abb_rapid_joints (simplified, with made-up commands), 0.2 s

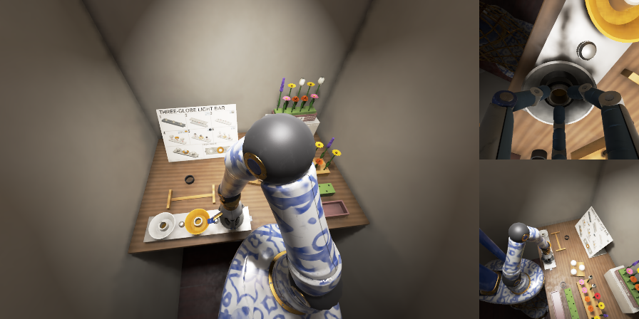R joints -51 25 1 139 -1 16 36, 246 239 56, 0 0 -100, 96 29 0, 28, tips 0 -23 145, 19 11 144, -19 11 144. Torso joints 578. Base. Camera 14 164 777, 61 11 -79, 17 -98 0
MoveAbsJ [-51.2,25.4,0.8,138.6,-1.2,15.8,36.3], v10, fine, tool0;
g_MoveTo 28.3;
Set_thumb [0.0,-22.9,144.5];
Set_index [19.0,11.1,143.6];
Set_middle [-18.6,10.8,143.5];
Set_torso [577.7];
Set_base [0.0,0.0,0.0];

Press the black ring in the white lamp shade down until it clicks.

MoveAbsJ [-51.2,23.6,0.8,138.8,-1.2,17.4,36.3], v40, fine, tool0;
g_MoveTo 31.6;
Set_thumb [0.0,-24.9,144.5];
Set_index [21.0,12.1,143.6];
Set_middle [-20.6,11.8,143.5];
Set_base [0.0,-0.1,0.0];
